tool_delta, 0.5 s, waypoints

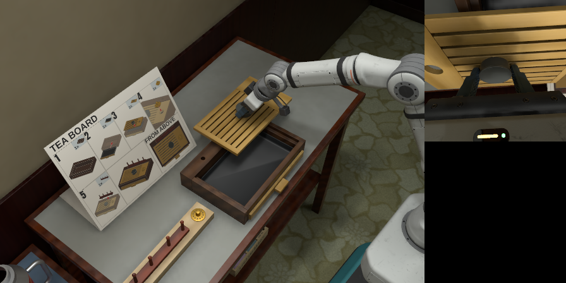R 95 1115 1084, -39 88 29, -60 0 -80, 55. Base. Camera 1224, -1 76 65, 100 1 0

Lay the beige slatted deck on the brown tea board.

R575588460499500498490 B500500500
